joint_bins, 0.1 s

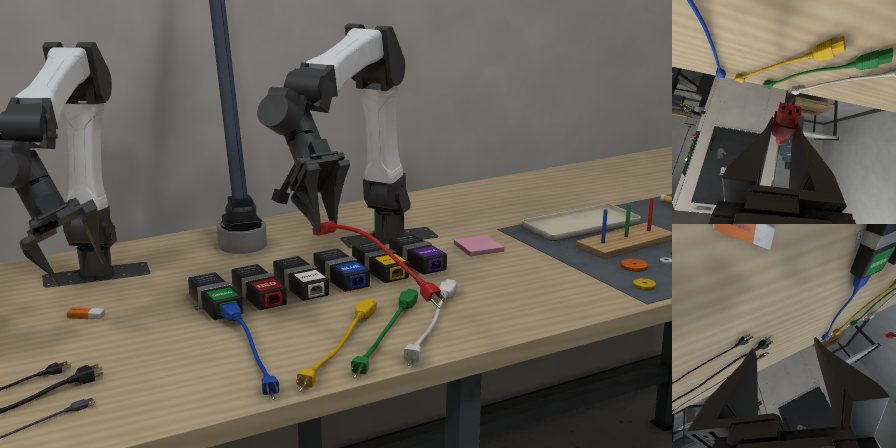R joints -24 -10 117 54 58 -25, 332 -342 122, 47 36 -80, -18 93 32, 75. L joints 48 7 95 47 128 46, 386 61 164, 73 12 -68, -16 99 0, 27. Camera 1884 -395 719, -90 29 -33, 31 95 -1

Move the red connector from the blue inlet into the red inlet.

128 128 128 128 128 128 255 133 142 113 132 128 135 57
